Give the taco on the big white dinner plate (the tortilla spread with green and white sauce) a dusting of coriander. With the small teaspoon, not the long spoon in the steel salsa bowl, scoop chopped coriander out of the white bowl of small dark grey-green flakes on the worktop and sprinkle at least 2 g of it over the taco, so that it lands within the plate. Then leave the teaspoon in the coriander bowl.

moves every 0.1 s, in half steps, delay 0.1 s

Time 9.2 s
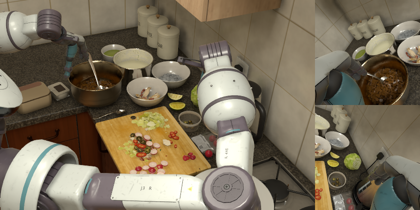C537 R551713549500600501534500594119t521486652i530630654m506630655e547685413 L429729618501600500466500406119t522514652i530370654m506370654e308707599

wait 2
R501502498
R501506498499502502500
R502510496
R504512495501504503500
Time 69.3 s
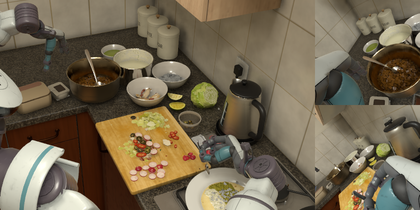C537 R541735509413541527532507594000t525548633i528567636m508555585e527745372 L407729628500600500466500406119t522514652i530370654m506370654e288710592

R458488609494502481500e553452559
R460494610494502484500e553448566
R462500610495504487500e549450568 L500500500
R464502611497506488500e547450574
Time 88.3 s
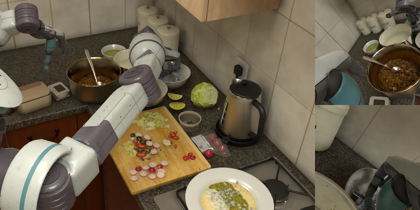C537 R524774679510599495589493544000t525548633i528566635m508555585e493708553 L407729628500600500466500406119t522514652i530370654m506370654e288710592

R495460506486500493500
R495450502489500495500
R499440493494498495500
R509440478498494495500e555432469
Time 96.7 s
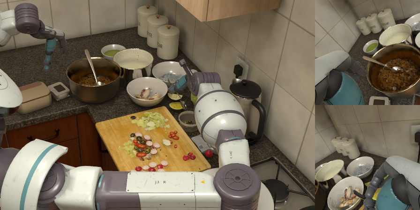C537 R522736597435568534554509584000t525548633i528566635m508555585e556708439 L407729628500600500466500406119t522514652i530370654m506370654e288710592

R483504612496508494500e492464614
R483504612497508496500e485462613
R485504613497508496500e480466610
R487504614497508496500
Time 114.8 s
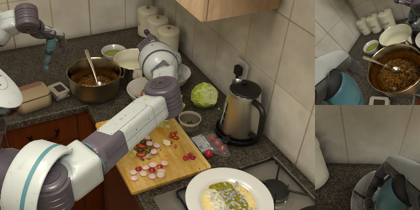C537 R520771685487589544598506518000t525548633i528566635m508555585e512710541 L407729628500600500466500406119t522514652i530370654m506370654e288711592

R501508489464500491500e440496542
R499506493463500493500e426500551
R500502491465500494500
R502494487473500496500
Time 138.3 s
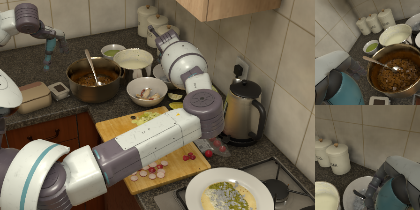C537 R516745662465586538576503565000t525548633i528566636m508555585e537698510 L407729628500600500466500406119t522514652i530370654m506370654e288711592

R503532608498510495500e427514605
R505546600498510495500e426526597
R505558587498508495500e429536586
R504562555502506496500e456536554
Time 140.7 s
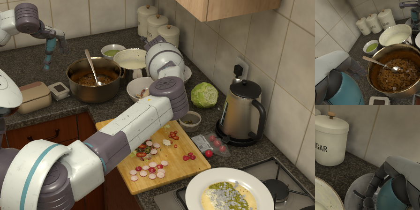C537 R521773681487596526581495558000t525548633i528566635m508555585e516708537 L407729628500600500466500406119t522514652i530370654m506370654e288711592

hold
hold
hold
Ri500497498
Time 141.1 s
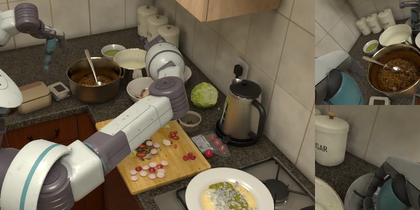C537 R521773681487596526581495558000t525548633i528566635m508555585e516708537 L407729628500600500466500406119t522514652i530370654m506370654e288711592

Rt500501499i500499499
Rt500499500i500501500
hold
Rt500498500i500501500
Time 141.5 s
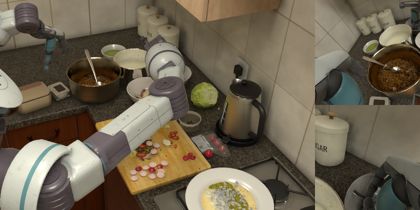C537 R521773681487596526581495558000t525548633i528567635m508555585e516708537 L407729628500600500466500406119t522514652i530370654m506370654e288711592

Ri500502500
Rt500497500i500503500
Rt500494500i499509500m500500502
Rt500492500i498512499m500500505
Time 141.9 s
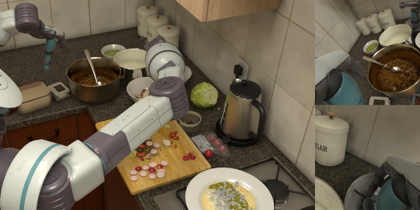C537 R521773681487596526581495558000t525545633i528570636m508555585e516708537 L407729628500600500466500406119t522514652i530370654m506370654e288711592

Ri498511499m500500506
Rt499497500i498507499m500500505
hold
Ri499501500
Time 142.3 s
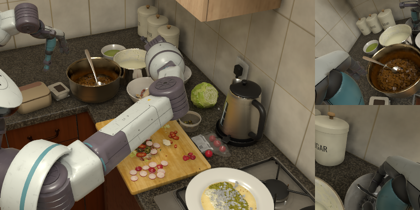C537 R521773681487596526581495558010t524538633i526583634m508555592e516708537 L407729628500600500466500406119t522514652i530370654m506370654e288711592

R502492496i500498501m500500501e502488496
R505484494i500496501
R510464494i500496500
R513448495t500496500i500501500
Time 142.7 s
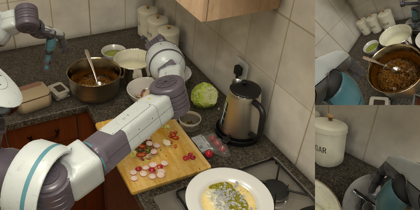C537 R522770681487596526581495558009t524538633i526580635m508555593e517706536 L407729628500600500466500406119t522514652i530370654m506370654e288711592

R515436492t500493500i499506500
R511434486t500490500i499509500e511464483 Le500500500
R502424468496496498500t501490500i499510500e519450469
R490414451493490497500t498489506i498511505e526446464
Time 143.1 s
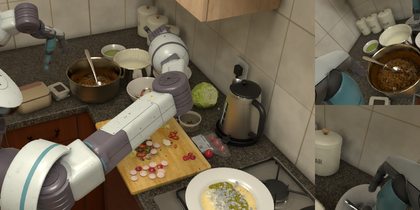C537 R524757678487596526581495558020t524530633i525587635m508555593e519701534 L407729628500600500466500406119t522514652i530370654m506370654e288711592

R482420431487486494500t496489512i497511511e534448448
R473432418486482493500t497489515i497511515e539450439
R468452406484478492500t499491513i498508513e541456433
R465464403484476492500t503490508i500509507e544468428
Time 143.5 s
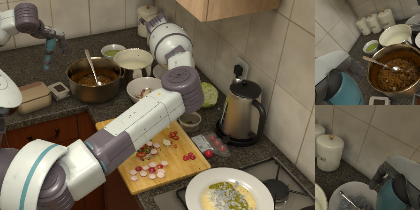C537 R520742663490598517574496567043t521515647i521603650m508555593e526690523 L407729628501600500466500406119t522514652i530370654m506370654e288711592

R462474399486474493500t502490504i500509503e543476430
R460478399486474493500t502490501i500510501e539476428
R459484398488474492500t500488500i500511500e536480431
R458486399488474492500t499487500i500510500e532484433
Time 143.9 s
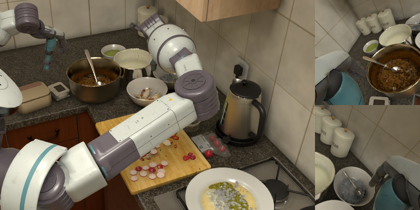C537 R512737641495600507561498579061t523503653i521615655m508555593e535683508 L407729628501600500466500406119t522514652i530370654m506370654e288711592

R463492411490478493500t498490500e525488443 L500502500
R470496430491482496500t499490498i501509498
R476500448493486497500
R483500461495490497500t500496499i500505499
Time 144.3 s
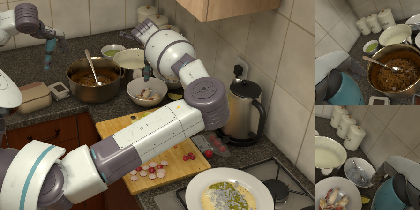C537 R505735624499600502549499587081t521489652i522627654m508555593e541681495 L407729628501600500466500406119t522514652i530370654m506370654e288711592

R491500478496494500500
R497500492
hold
hold
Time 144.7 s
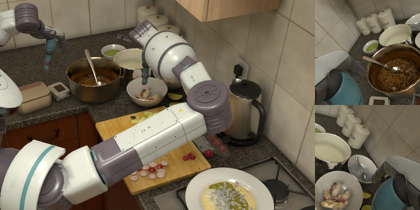C537 R504735620500600500545500589085t521486652i522628653m508555593e542681492 L407729628500600500466500406119t522514652i530370654m506370654e288711592

hold
R498500499
hold
hold
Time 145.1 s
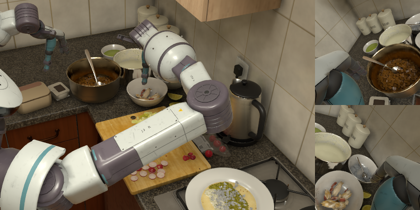C537 R503735620500600500545500589084t521486652i522628653m508555593e542681492 L407729628500600500466500406119t522514652i530370654m506370654e288711592

hold
hold
hold
hold
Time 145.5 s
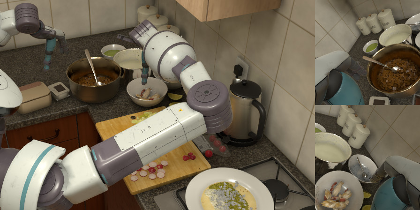C537 R503735620500600500545500589084t521486652i522628653m508555593e542681492 L407729628500600500466500406119t522514652i530370654m506370654e288711592

hold
hold
hold
hold
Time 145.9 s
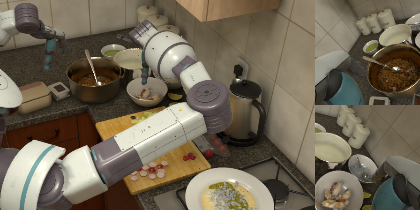C537 R503735620500600500545500589084t521486652i522628653m508555593e542681492 L407729628500600500466500406119t522514652i530370654m506370654e288711592

done
